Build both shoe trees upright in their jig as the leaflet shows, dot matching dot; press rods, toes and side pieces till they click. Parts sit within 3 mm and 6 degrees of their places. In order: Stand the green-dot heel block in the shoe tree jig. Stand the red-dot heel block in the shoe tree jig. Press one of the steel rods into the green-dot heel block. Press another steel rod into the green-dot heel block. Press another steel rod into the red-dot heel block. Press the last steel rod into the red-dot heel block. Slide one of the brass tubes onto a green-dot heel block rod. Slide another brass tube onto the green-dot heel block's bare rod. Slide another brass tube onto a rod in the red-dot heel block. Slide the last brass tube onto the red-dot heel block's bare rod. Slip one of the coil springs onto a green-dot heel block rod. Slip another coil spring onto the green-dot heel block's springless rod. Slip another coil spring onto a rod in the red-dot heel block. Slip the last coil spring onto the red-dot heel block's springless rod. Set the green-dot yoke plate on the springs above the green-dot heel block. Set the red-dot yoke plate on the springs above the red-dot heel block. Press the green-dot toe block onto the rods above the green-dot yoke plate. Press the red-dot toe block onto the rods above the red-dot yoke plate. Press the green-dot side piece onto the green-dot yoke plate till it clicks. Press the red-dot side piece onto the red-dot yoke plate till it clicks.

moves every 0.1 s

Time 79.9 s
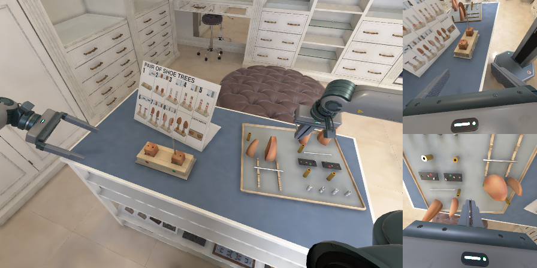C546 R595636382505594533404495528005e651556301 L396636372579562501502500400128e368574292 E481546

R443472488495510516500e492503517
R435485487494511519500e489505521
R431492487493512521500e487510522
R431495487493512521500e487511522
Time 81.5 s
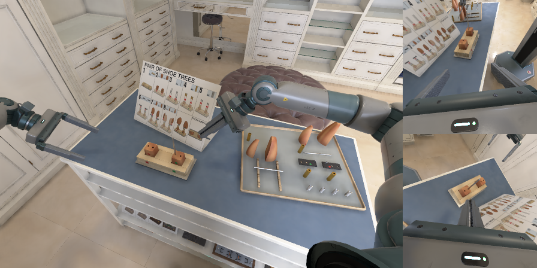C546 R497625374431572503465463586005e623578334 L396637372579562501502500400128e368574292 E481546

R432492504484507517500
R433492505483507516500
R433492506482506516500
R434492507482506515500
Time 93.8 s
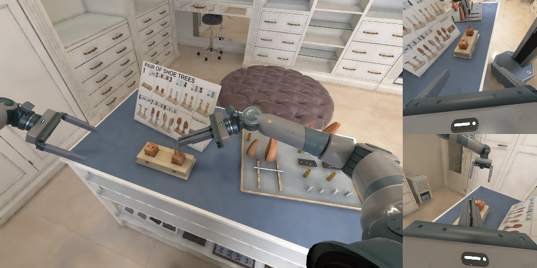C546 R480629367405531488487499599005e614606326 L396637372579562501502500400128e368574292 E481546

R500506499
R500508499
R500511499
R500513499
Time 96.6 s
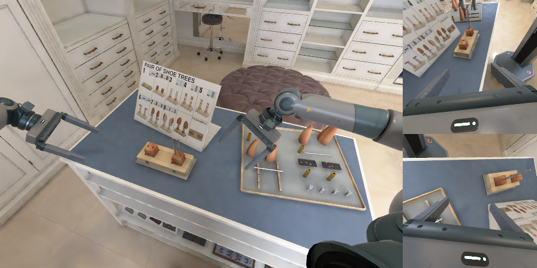C546 R533643363452588493430467564127e636579320 L396637372579562501502500400128e368574292 E481546

R561514495513477476500
R561514494511477476500
R560513495509477477500
R552512496507480479500
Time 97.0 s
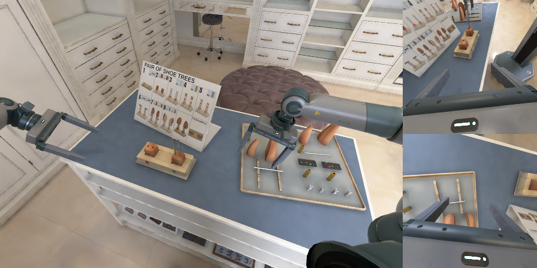C546 R555648362481598497408483536127e639574317 L396637372579562501502500400128e368574292 E481546

R542510497506483483500
R530509497504488487500e501496500
R520508497503492491500
R511506498
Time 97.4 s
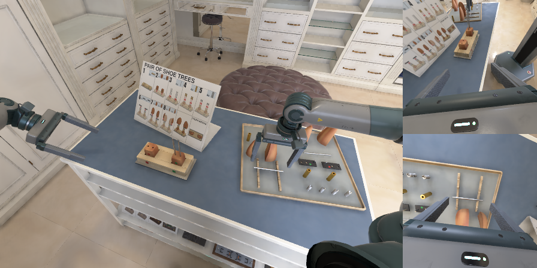C546 R568652361498600501402498519127e641572316 L396637372579562501502500400128e368574292 E481546

R505504499501498498500
hold
hold
hold
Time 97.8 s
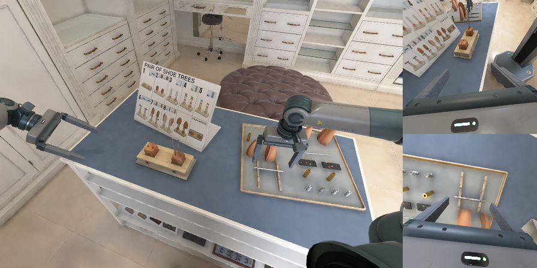C546 R569653361500600502401500517127e641572315 L396637372579562501502500400128e368574292 E481546

R499508499499500500500
R499517500
R499525500
R499526500
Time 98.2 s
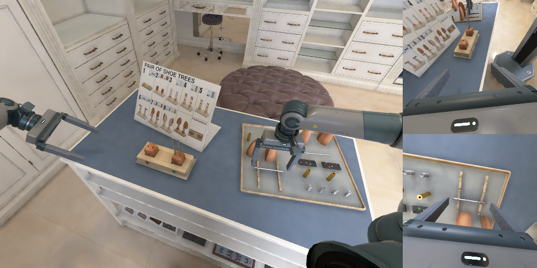C546 R569660361500600501401500517127e640574316 L396637372579562501502500400128e368574292 E481546

R499522499
R500515499
R500507499
hold
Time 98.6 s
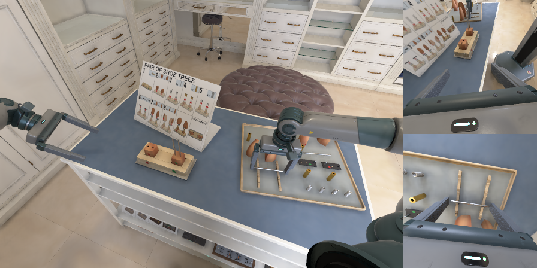C546 R569665361500600501401500517127e639577316 L396637372579562501502500400128e368574292 E481546

hold
R499499499500500500479
hold
hold
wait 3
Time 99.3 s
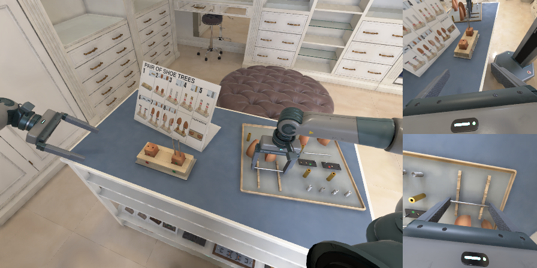C546 R569665361500600501401500517117e639577316 L396637372579562501502500400128e368574292 E481546

R500489499
R500478499
R500462499
R500451498
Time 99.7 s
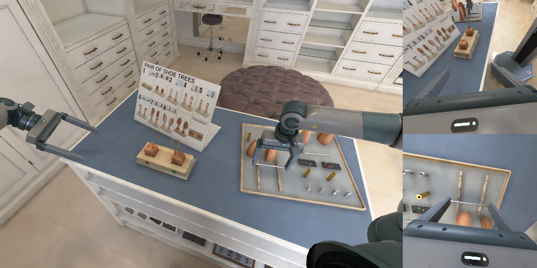C546 R569656361500600501401500517117e640575316 L396637372579562501502500400128e368574292 E481546

R500442499
R501440502
R505445512
R510455523
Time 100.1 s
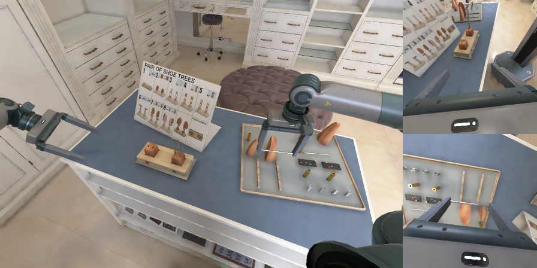C546 R570636364500600501401500517117e641568316 L396637372579562501502500400128e368574292 E481546

R516474537
R520491547
R523503553
R523508554
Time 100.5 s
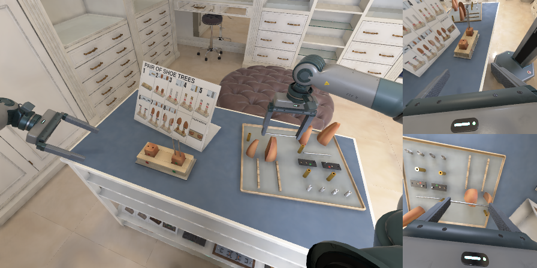C546 R577633381499600500401499517117e639568320 L396637372579562501502500400128e368574292 E481546

R520520547
R516533537
R510547523
R505555511
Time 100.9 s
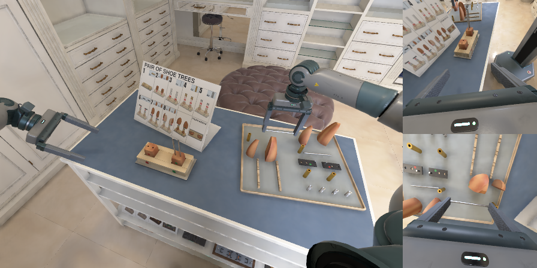C546 R583645394499600500402500517117e634573324 L396637372579562501502500400128e368574292 E481546

R502556503
R500552499e492517503
R500540498
R499528498
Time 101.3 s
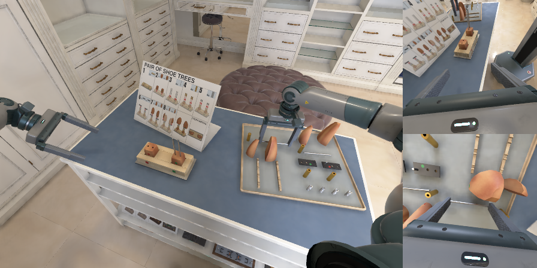C546 R583663394500600501402500517117e631578325 L396637372579562501502500400128e368574292 E481546

R500517499
R500511499
hold
R500501498500500500511
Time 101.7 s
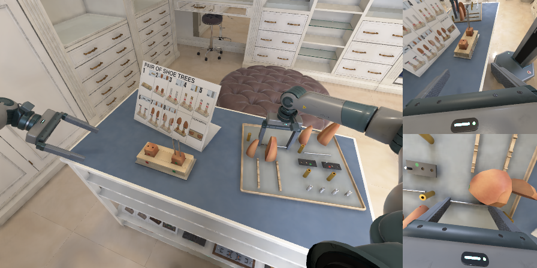C546 R583667394500600501401500517117e631580325 L396636372579562501502500400128e368574292 E481546

hold
hold
hold
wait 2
R500491499
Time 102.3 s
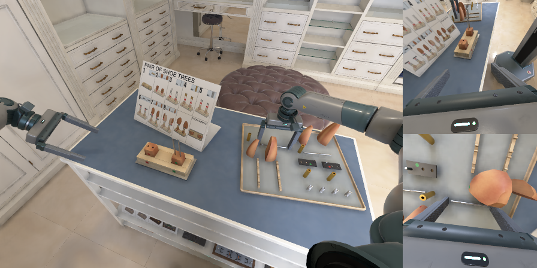C546 R583667394500600501401500517128e631580325 L396637372579562501502500400128e368574292 E481546

R500481499
R500469499
R500465498
R500473498
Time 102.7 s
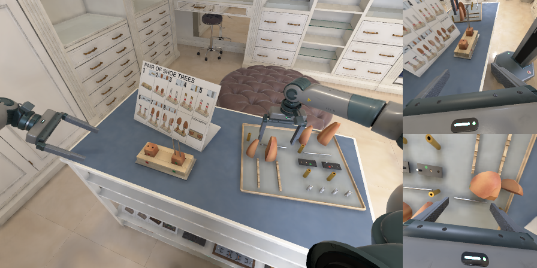C546 R583657394500600501401500517128e632577324 L396637372579562501502500400128e368574292 E481546

R500484499
hold
hold
R500500499
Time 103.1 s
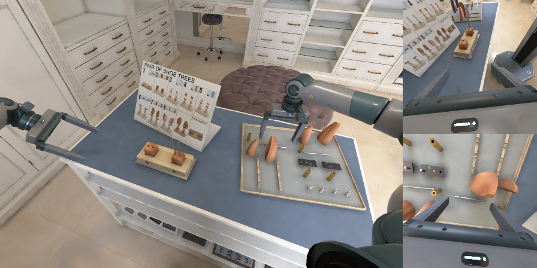C546 R583655394500600501401500517128e633576324 L396637372579562501502500400128e368574292 E481546

hold
hold
hold
R499508499
R498517499500501500500
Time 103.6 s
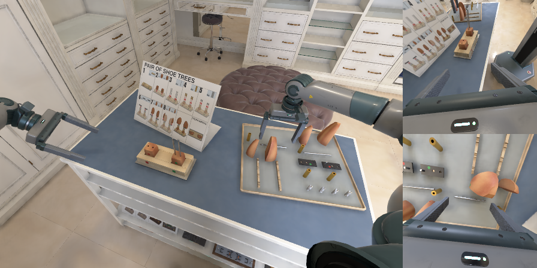C546 R583656394500600501401500517128e633576324 L396637372579562501502500400128e368574292 E481546

R498525498
R499526498
R499521499500500500500
R499514499
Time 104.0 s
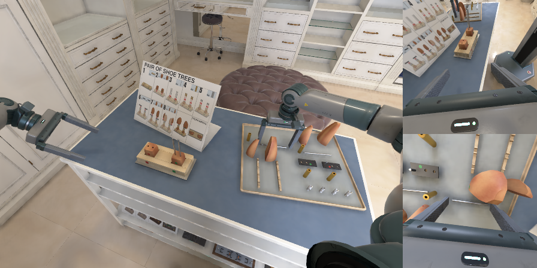C546 R583665394500600500402500518128e631580325 L396637372579562501502500400128e368574292 E481546

R499506499
hold
hold
hold
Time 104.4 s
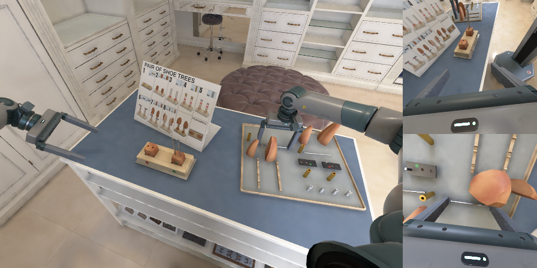C546 R583667394500600500402500518128e631581325 L396637372579562501502500400128e368574292 E481546

R500499499500500500478
hold
hold
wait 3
R500489499
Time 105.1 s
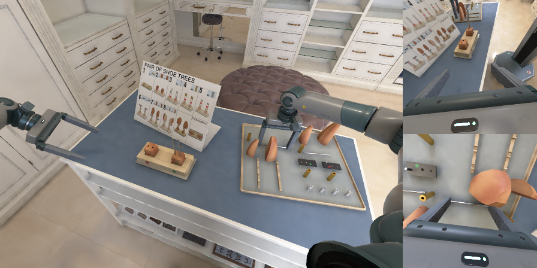C546 R583667394500600500402500518117e631581325 L396637372579562501502500400128e368574292 E481546

R500478499
R500461499
R499449499
R499441498
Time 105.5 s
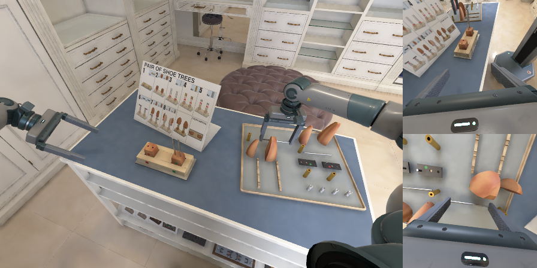C546 R583655394500600501402500518117e632576324 L396637372579562501502500400128e368574292 E481546

R498438498
R494438498499500501500
R486441498499499504500
R469453496499498510500
